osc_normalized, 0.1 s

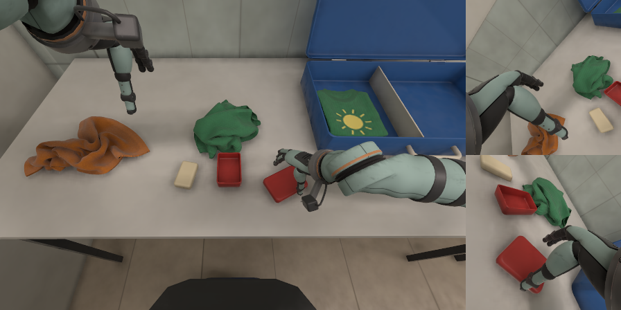R 419 -139 45, 0 0 -100, 88 47 0, 81, tips 13 -6 104, 18 87 105, 3 88 105. L 452 145 290, 0 0 -100, -100 0 0, 81, tips 13 10 103, 18 -89 104, 3 -90 105. Base. Head 0 44. Camera 185 0 496, 55 0 -83, 0 -100 0

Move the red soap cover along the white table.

[-0.002, -0.001, -0.042, 0.000, 0.000, 0.000, -1.00, 0.000, 0.000, 0.000, 0.000, 0.000, 0.000, 0.000, 0.000, 0.000, 0.000, 0.000, 0.000, 0.000, 0.000, 0.000, -1.00, 0.000, 0.000, 0.000, 0.000, 0.000, 0.000, 0.000, 0.000, 0.000, 0.000, 0.000, 0.000, 0.000, 0.000]
